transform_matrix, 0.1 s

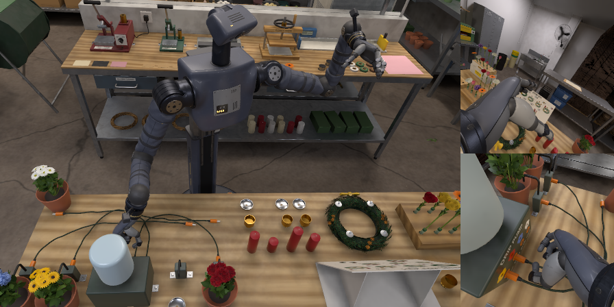R 394 -522 74, 53 8 -84, -38 -87 -33, 13, tips 17 27 106, 17 68 108, 6 43 74, -10 40 66, -21 39 60. L 387 381 605, 48 -78 -40, -88 -44 -20, 96, tips 15 12 123, 21 -106 124, 4 -106 125, -13 -107 122, -28 -104 102. Base. Camera 993 -514 1114, -60 38 -71, 48 88 7
right matrix: 0.758 -0.382 0.529 0.394 -0.495 -0.865 0.084 -0.522 0.425 -0.326 -0.844 0.074; gripper: 0.013; thumb: 0.017 0.027 0.106; index: 0.017 0.068 0.108; middle: 0.006 0.043 0.074; ring: -0.010 0.040 0.066; little: -0.021 0.039 0.060
left matrix: 0.021 -0.878 0.477 0.387 -0.443 -0.436 -0.783 0.381 0.896 -0.195 -0.399 0.605; gripper: 0.096; thumb: 0.015 0.012 0.123; index: 0.021 -0.106 0.124; middle: 0.004 -0.106 0.125; ring: -0.013 -0.107 0.122; little: -0.028 -0.104 0.102
base: 0.000 0.000 0.000

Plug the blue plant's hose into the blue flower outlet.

right matrix: 0.755 -0.389 0.528 0.396 -0.505 -0.858 0.092 -0.516 0.417 -0.336 -0.845 0.071; thumb: 0.016 0.028 0.107; index: 0.017 0.067 0.108; middle: 0.007 0.043 0.074
left matrix: 0.021 -0.879 0.477 0.387 -0.444 -0.436 -0.783 0.381 0.896 -0.195 -0.399 0.606
